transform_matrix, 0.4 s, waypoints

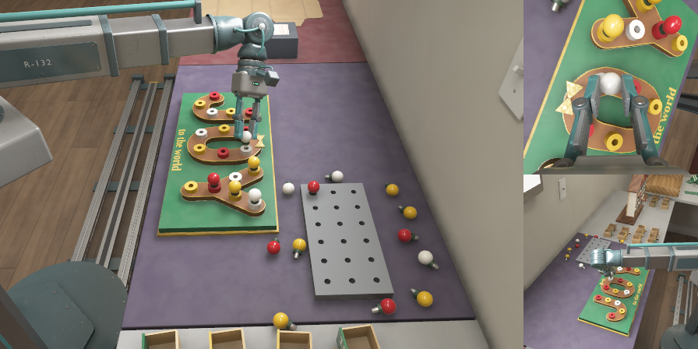R 498 -346 850, -49 -32 -81, -85 36 38, 24. Base. Camera -62 -899 1457, 54 49 -69, 67 -74 0
matrix: -0.167 -0.853 -0.494 0.498 -0.880 0.356 -0.316 -0.346 0.445 0.382 -0.810 0.850; gripper: 0.024
base: 0.000 0.000 0.000

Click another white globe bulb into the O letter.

matrix: -0.168 -0.853 -0.494 0.498 -0.880 0.356 -0.316 -0.346 0.445 0.381 -0.810 0.833; gripper: 0.000
